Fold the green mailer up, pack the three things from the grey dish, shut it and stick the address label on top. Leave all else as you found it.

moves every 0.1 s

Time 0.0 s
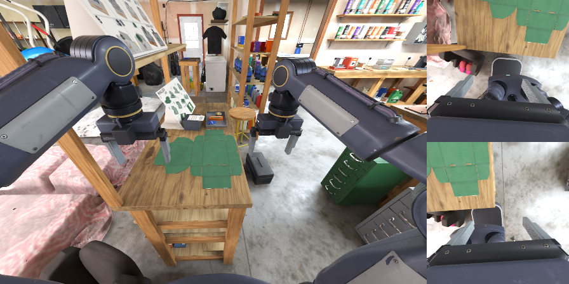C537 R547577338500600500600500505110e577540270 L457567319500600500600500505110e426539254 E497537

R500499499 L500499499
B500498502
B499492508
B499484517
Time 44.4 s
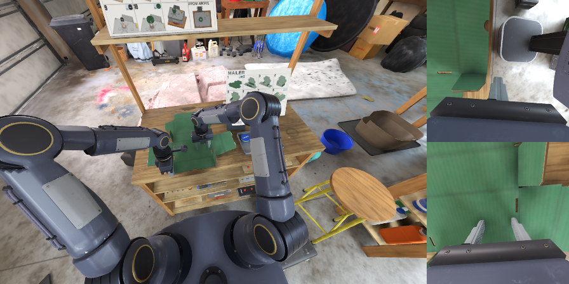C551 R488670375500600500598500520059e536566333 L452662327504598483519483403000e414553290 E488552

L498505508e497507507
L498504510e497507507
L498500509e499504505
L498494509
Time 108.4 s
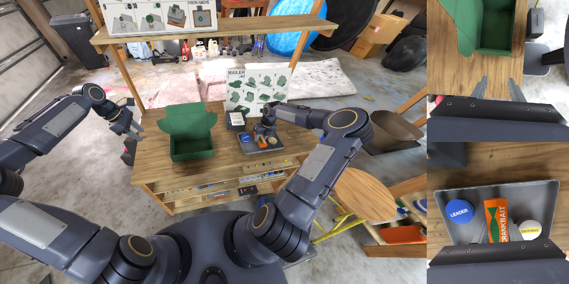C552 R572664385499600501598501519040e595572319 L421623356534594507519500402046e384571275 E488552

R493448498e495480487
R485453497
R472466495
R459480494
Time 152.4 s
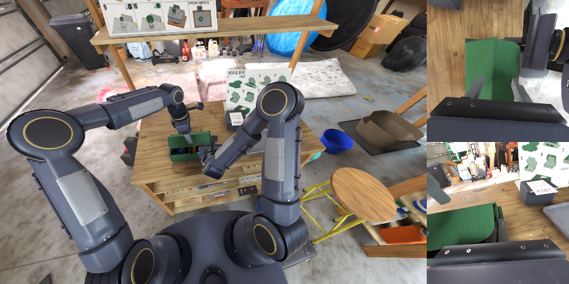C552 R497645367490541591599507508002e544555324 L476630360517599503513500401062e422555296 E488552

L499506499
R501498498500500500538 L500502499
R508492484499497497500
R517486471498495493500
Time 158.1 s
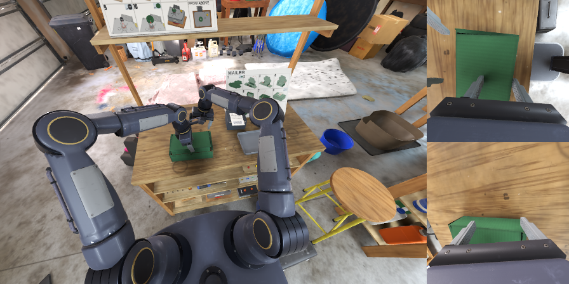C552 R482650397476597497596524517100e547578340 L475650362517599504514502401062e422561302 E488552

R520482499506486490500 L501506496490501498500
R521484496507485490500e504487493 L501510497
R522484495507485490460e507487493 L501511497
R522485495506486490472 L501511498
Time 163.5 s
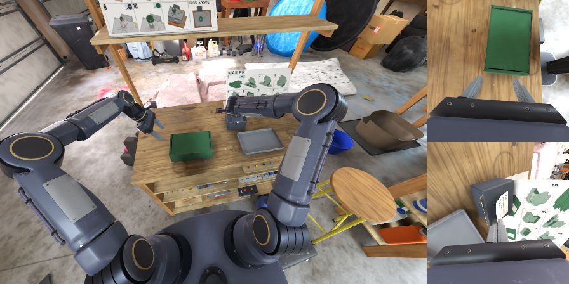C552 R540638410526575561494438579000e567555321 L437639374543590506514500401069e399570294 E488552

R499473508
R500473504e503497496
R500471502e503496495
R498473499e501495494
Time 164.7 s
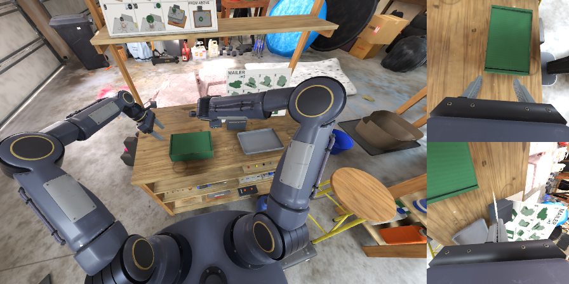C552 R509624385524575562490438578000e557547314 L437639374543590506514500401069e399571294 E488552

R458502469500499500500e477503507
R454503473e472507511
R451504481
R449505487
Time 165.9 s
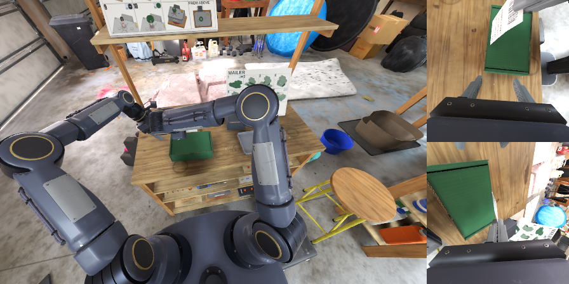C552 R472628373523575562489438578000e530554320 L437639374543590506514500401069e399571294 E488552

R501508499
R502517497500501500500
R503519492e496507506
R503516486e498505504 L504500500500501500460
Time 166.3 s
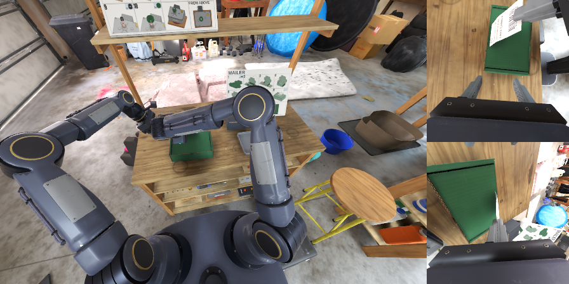C552 R473634371523575562490438578000e529556321 L437639374543590506514500401069e399571294 E488552

R503516484 L522504504495502500460
R503516484 L541509508490502500460
R503517486 L552512511488503500500
R503518487 L552513510488503500460
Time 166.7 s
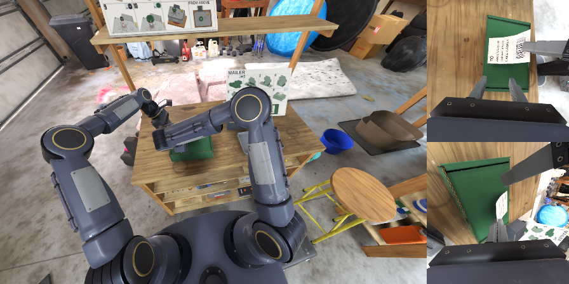C552 R473641365523575562490438578000e527557322 L453643378544590491510486402042e408576305 E488552

R502519491 L548516509489503500460
R501519494 L545520507489503500465
R501512497 L527517503493501500500
L511512500
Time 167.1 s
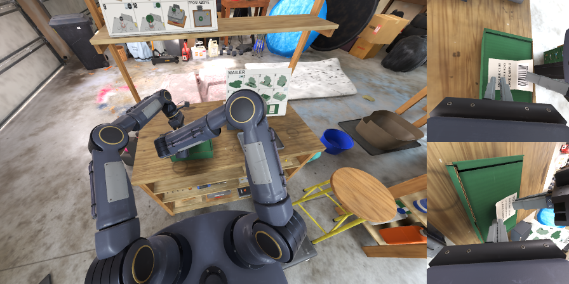C552 R473648363523575562490438578000e524559323 L468650380543588478507473404010e422587318 E488552

L500507499
L499507499
hold
L500504499
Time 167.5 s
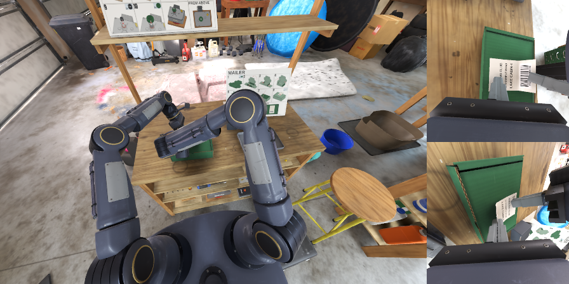C552 R473648363523575562490438578000e524559323 L468652381544587479507473404000e422588318 E488552

hold
hold
R501499499500500500516
hold
hold
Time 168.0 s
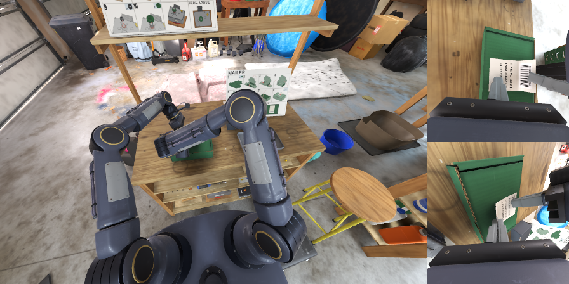C552 R474648363523575562490438578009e524559323 L468652381544587479507473404000e422588318 E488552

hold
hold
hold
hold
hold
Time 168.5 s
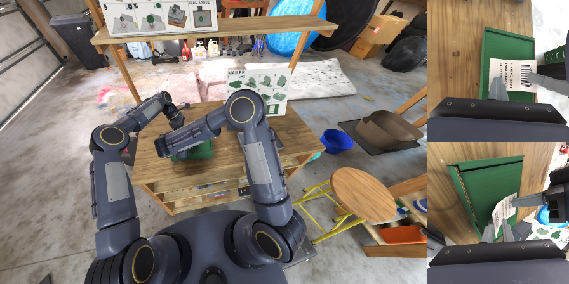C552 R474648363523575562490438578016e524559323 L468652381544587479507473404000e422588318 E488552

R503492494499499501540
R509479484497498504540
R520473480496498507540
R534476484496498507540
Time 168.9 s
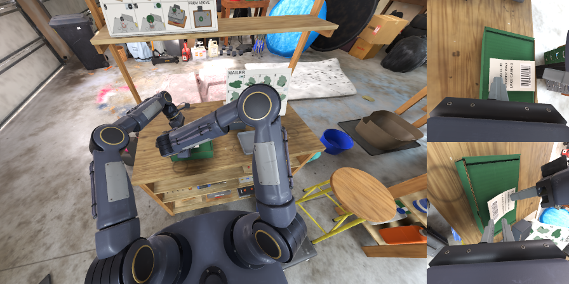C552 R476642359519577561491440580016e533553319 L468652381544587479507473404000e422588318 E488552

R544482489497498506540e555478482
R547483491497498506540
R548484494496498507540 L500500499e498504501
R547487500496498506540 L500493499
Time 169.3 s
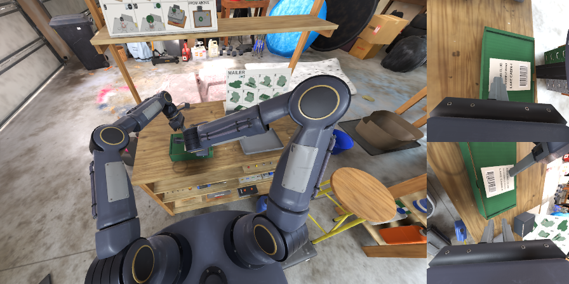C552 R496634355508582556494444583023e557543309 L468652381543588479507473404000e422588318 E488552

R548489506496498506540 L503491494501500502500
R547490509496497506540 L509493485504500505500
R548491510496498506540 L514498477505500507500
R548491511497498506540 L515500475506500508500
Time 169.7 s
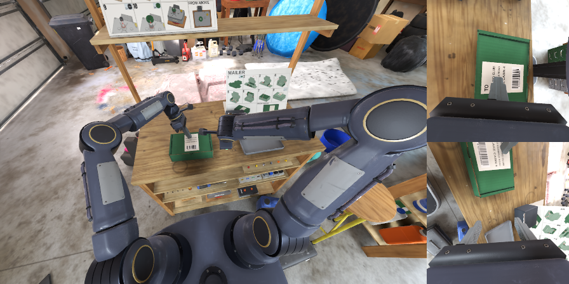C552 R517630358498586551496449586081e574539291 L471650375538591483509478403000e420580315 E488552

R537492509498498505529 L511503482507499510500
R518495504 L505506492508499512500
R504499501 L500508499507500511500
L499508500504500506500
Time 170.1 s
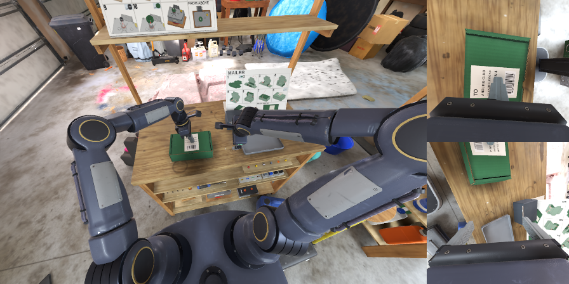C552 R526628361493586550497450587110e577537283 L474653371523597493512490401000e423572311 E488552

L499506499
hold
L500500499
L500493499
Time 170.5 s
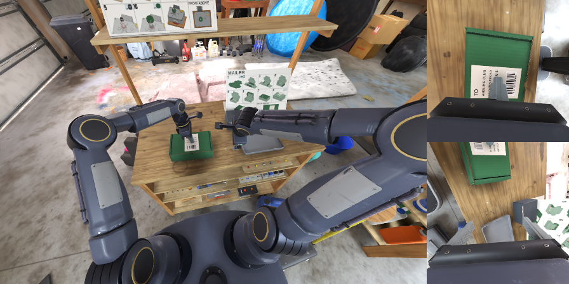C552 R526628361494587550497450587110e577537283 L474653371522597494513491401000e423571311 E488552

L500491489502500503500
L501495473507500509500
L501502470508500511500
L501506483
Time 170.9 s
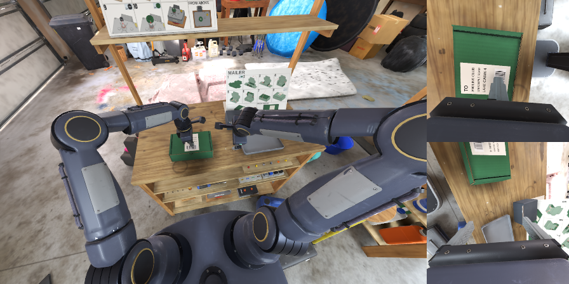C552 R526628361494586550497450587110e577537283 L475652363512599501513500401000e425562305 E488552

L500508496
L500508500
L500505500
hold
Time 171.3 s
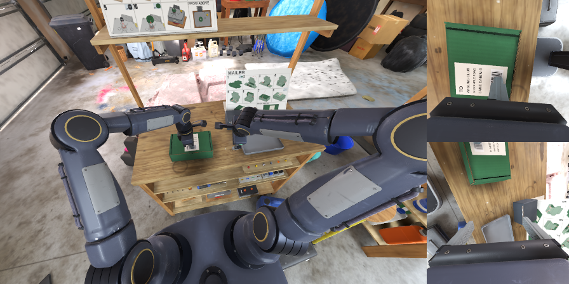C552 R526628361494586550497450587110e577537283 L475654363510599502513501401000e425562305 E488552

hold
hold
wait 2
R499500499
hold
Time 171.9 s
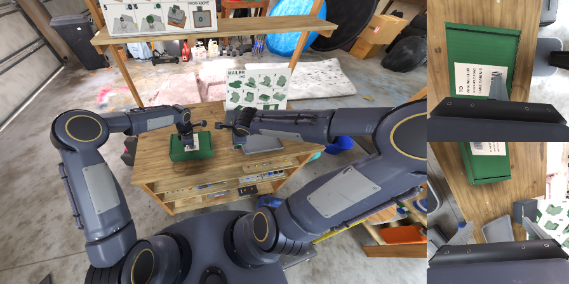C552 R526628361494586550497450587110e577537284 L475654363510599502513500401000e425562306 E488552

hold
hold
L494483498500500500540
L485465496500500500540
L469463493500500500540
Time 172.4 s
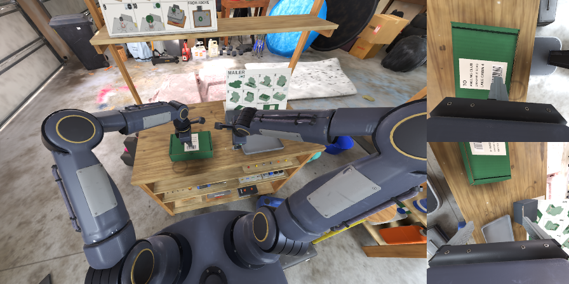C552 R526628361494587550497450587110e577537283 L473650362510600502513500401000e424559301 E488552

L455475489500500500540
L447482488500500499540
L448484489500500499540
R500499499 L448483489500500500540e476495475
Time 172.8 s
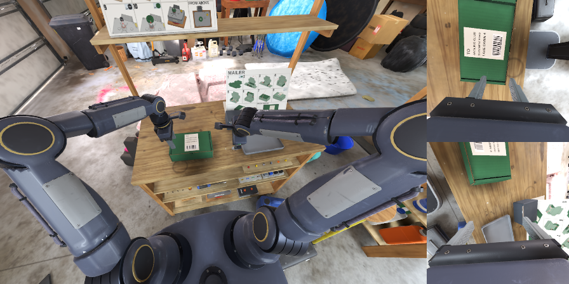C552 R526628361494587550497450587110e577537283 L451638358511599502514501401058e413554290 E488552

L449483489500500501540
L446484489500500501538
L452485490
L469490493499500500500
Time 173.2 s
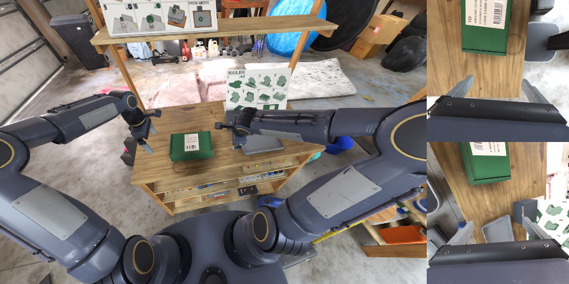C552 R526628361494587550497450587110e577537283 L429631354510599502513501401110e406551279 E488552

L490496497
L500500499
hold
hold
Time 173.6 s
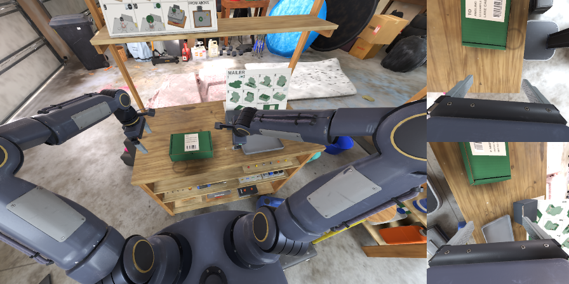C552 R526628361494587550497450587110e577537283 L426631353510599501513500401110e405551278 E488552

hold
hold
hold
hold
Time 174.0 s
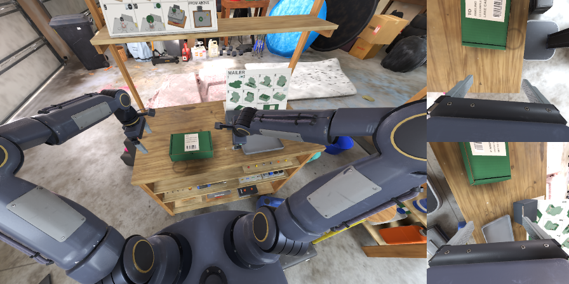C552 R526628361494587550497450587110e577537283 L427631353510599501513500401110e405551278 E488552

hold
hold
hold
hold
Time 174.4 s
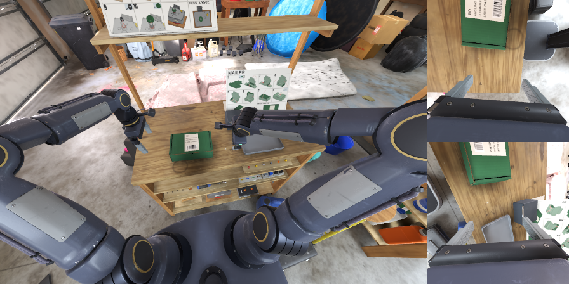C552 R526628361494587550497450587110e577537283 L427631353510599501513500401110e405551278 E488552

done
